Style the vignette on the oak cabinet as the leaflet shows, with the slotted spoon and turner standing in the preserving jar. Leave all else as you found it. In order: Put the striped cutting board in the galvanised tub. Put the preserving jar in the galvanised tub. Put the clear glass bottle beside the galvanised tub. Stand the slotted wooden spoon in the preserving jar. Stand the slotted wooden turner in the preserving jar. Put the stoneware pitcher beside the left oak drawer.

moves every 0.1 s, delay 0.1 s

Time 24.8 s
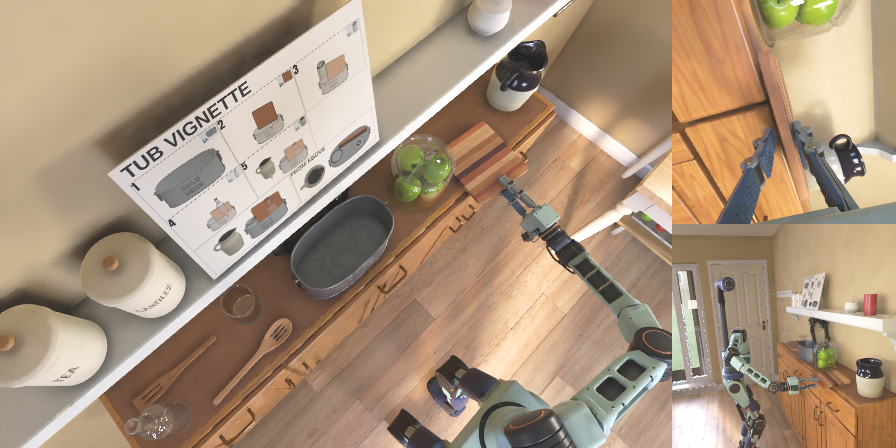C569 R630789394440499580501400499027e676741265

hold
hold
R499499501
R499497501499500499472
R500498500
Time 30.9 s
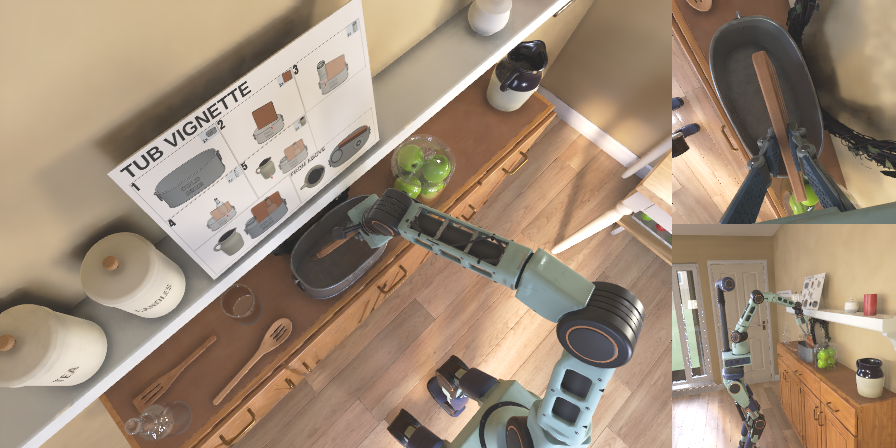C569 R513738339483595525444469577014e591648269

hold
hold
R501500500500500499500
R500499501501500500505
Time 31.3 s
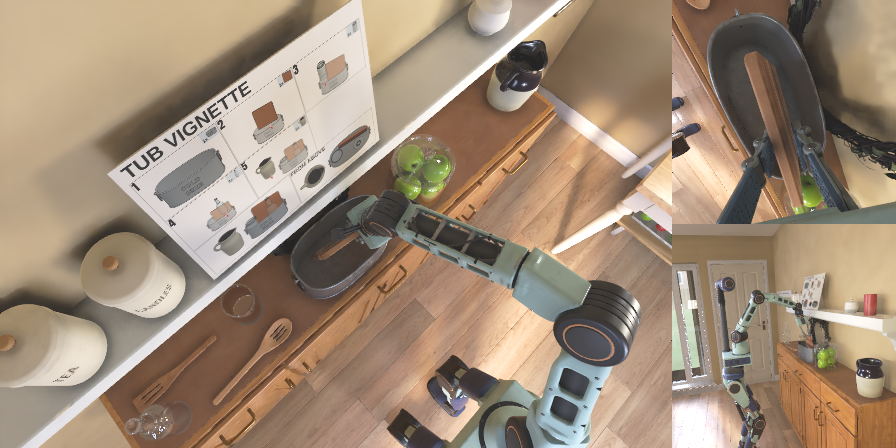C569 R513739339484595525444470577026e591648270

R496496506504500504500
R492492512509500507508
R488490518514500511500
R485489522518500514511
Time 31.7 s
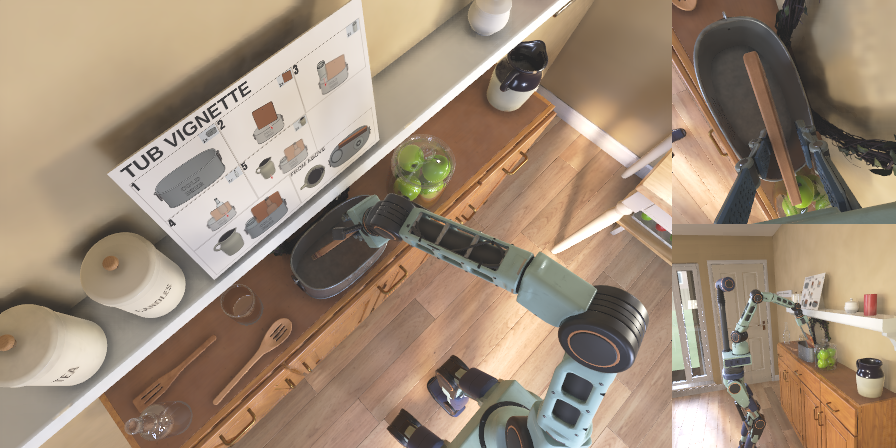C569 R510737344475589537448455573039e592646266

R485491522519500514500
R486494520518500513507
R487497516514499511500
R491498510510499508500
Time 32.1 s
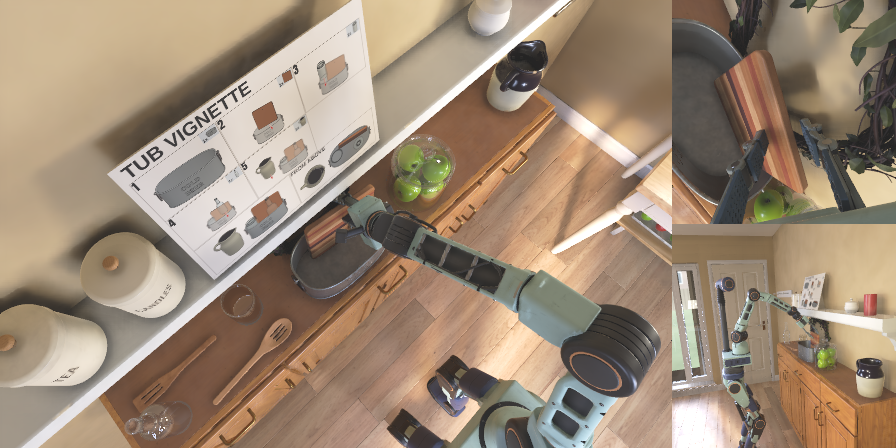C569 R504734353459571557458430558052e588643259

R496499505505500504500
hold
hold
hold
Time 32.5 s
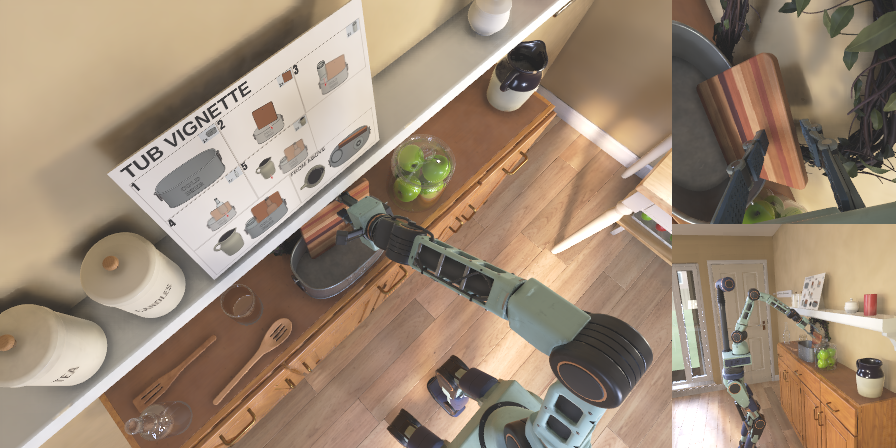C569 R503733354457567560461426554052e585643257

R508495491501500500506
R515490482501500500515
R518487475502497498500
R513489473502494496513
